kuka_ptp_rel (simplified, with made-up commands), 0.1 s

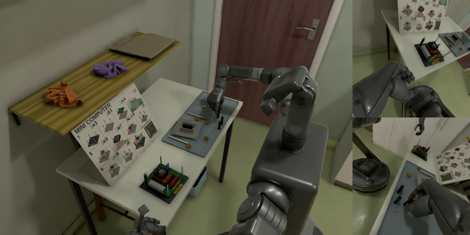R joints 84 75 -92 69 129 -85 -89, 405 -471 74, -14 2 -99, 16 99 0, 1, tips 15 35 124, 16 59 125, 7 44 66, -10 41 59, -22 41 54. L joints 36 88 -50 118 118 -47 21, 332 254 95, -42 -66 -63, -90 23 37, 20, tips 15 -29 124, 21 -64 125, 4 -64 125, -12 -65 122, -27 -67 109. Torso joints 249. Base. Camera 43 653 990, 37 -67 -64, -87 -49 0

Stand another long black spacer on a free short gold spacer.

R: PTP_REL {A1 0.62, A2 -0.19, A3 0.73, A4 2.60, A5 -0.52, A6 0.69, A7 3.02}
R: GRIP(0.0)
L: GRIP(19.5)
